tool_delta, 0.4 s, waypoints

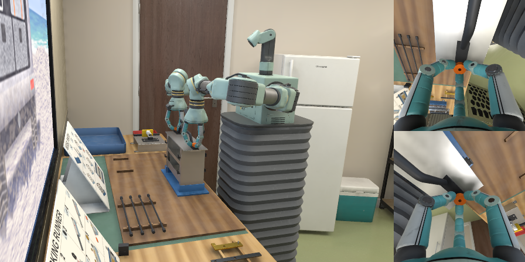R -82 378 1624, 0 100 1, -59 0 81, 19, tips 0 -16 146, 16 9 146, -15 9 146. L 9 377 1345, 0 100 1, 56 -1 83, 19, tips 0 18 146, 15 -8 146, -15 -8 146. Base. Camera 611, 1 23 97, 100 -4 0

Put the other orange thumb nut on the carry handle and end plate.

R500500502500500591485t501507497i489494495m511495495 L500500502500499591485t500490495i491507495m509507495 B500500500
